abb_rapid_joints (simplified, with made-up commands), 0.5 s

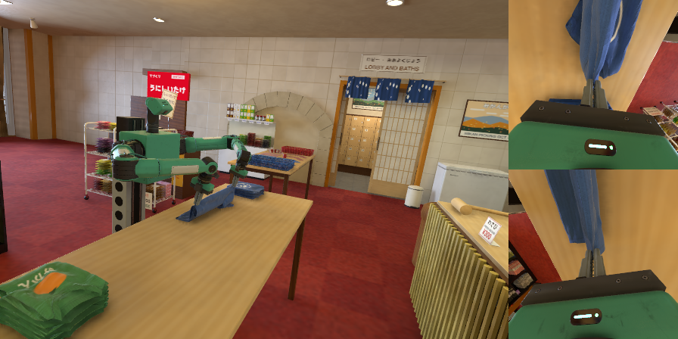R joints 91 46 -90 102 -76 99 -32, 534 -226 115, -26 0 -97, 97 -1 -26, 3. L joints 100 44 -102 102 108 -92 -35, 539 218 114, -26 1 -97, -97 1 26, 3. Torso joints 547. Base. Camera 1246 -1415 593, -33 92 -20, 93 35 10
T_ROB_R: MoveAbsJ [91.4,45.9,-90.1,102.3,-76.3,98.7,-32.0], v10, fine, tool0;
T_ROB_R: g_MoveTo 3.4;
T_ROB_L: MoveAbsJ [100.0,43.8,-101.9,101.6,108.0,-92.1,-34.7], v10, fine, tool0;
T_ROB_L: g_MoveTo 3.1;
Set_torso [547.3];
Set_base [0.0,0.0,0.0];

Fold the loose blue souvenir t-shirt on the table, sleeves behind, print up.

T_ROB_R: MoveAbsJ [88.4,40.6,-91.5,90.3,-75.9,100.3,-38.6], v150, fine, tool0;
T_ROB_R: g_MoveTo 1.9;
T_ROB_L: MoveAbsJ [96.3,38.2,-103.4,89.1,110.0,-94.0,-41.6], v150, fine, tool0;
T_ROB_L: g_MoveTo 0.6;
Set_base [0.1,0.1,0.0];
